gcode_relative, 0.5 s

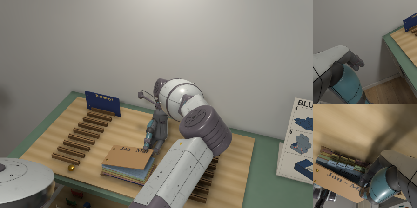R 683 -193 92, -99 15 -4, 0 -24 -97, 0, tips 21 47 153, 34 65 155, 9 67 154. L 632 493 243, 0 0 -100, -100 0 0, 119, tips 21 13 152, 30 -130 154, 6 -130 154. Base. Camera -190 -407 985, 78 16 -61, 21 -98 1

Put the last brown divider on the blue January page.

T1 G91 G1 X-0.1 Y0.6 Z7.1 A-0.2 B-0.5 C0.0 S0.0
T1 M100 (thumb) -1.2 -14.5 4.3
T1 M100 (index) 1.8 8.3 2.7
T1 M100 (middle) 0.9 6.7 3.2
